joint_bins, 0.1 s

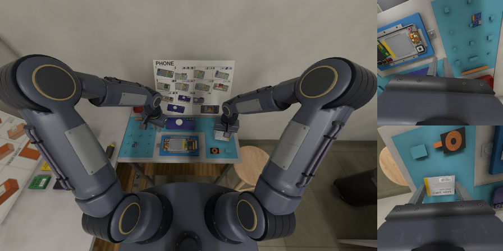R joints -4 36 0 112 -33 39 41, 427 -180 785, 0 0 -100, 16 99 0, 74. L joints -10 34 0 108 -31 48 11, 437 160 828, 0 5 -100, 39 92 5, 14. Torso joints 442. Base. Head 0 56. Camera 44 0 1444, 56 0 -83, 0 -100 0

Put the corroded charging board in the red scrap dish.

128 128 128 128 128 128 128 158 119 126 124 136 128 125 149 32 128 128 128 128 128 128
